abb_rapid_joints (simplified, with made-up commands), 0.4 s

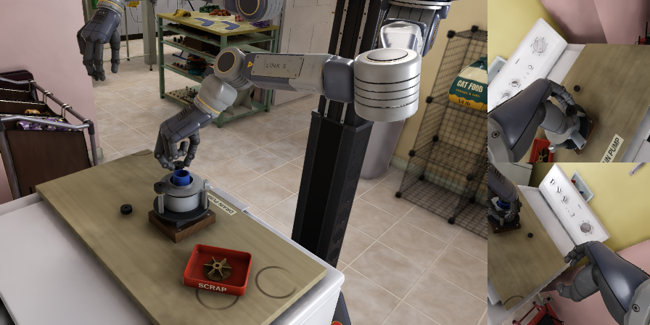R joints 80 92 -82 99 99 -60 -10, 484 -323 273, 0 0 -100, 88 47 0, 46, tips 15 17 124, 23 77 125, 6 77 125, -10 40 66, -22 39 59. L joints 17 83 -101 97 48 -61 66, 477 -46 143, 0 1 -100, -88 47 1, 18, tips 16 -30 124, 24 -63 125, 6 -64 125, -10 -40 64, -21 -39 58. Torso joints 729. Base. Camera 913 550 567, -64 -59 -49, -71 70 7
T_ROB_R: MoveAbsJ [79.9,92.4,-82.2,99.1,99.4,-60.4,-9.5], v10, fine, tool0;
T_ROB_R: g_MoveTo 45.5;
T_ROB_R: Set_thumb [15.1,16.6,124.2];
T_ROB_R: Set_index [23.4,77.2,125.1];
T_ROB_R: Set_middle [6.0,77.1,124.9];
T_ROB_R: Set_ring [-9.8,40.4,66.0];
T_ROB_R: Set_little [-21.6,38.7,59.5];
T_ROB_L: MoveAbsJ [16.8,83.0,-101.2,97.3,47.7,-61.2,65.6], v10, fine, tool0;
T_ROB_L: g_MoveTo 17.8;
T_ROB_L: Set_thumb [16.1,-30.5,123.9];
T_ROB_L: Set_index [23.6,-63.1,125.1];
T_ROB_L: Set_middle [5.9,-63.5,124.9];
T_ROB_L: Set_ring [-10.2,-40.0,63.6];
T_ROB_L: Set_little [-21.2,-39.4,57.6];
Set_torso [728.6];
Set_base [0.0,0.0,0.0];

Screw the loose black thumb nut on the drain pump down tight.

T_ROB_R: MoveAbsJ [79.9,92.5,-82.1,99.0,99.5,-60.5,-9.6], v10, fine, tool0;
T_ROB_R: g_MoveTo 46.0;
T_ROB_R: Set_thumb [15.3,16.5,124.2];
T_ROB_R: Set_index [23.4,76.8,125.5];
T_ROB_R: Set_middle [6.0,77.9,124.8];
T_ROB_R: Set_ring [-9.9,40.3,65.5];
T_ROB_R: Set_little [-21.4,38.6,59.4];
T_ROB_L: MoveAbsJ [22.3,87.0,-104.1,91.2,78.5,-39.6,13.3], v80, fine, tool0;
T_ROB_L: g_MoveTo 2.6;
T_ROB_L: Set_thumb [16.1,-39.1,121.7];
T_ROB_L: Set_index [22.8,-58.5,124.1];
T_ROB_L: Set_middle [5.9,-58.7,123.6];
T_ROB_L: Set_ring [-10.1,-40.1,59.1];
T_ROB_L: Set_little [-21.1,-40.2,54.0];
Set_base [0.1,-0.1,0.0];
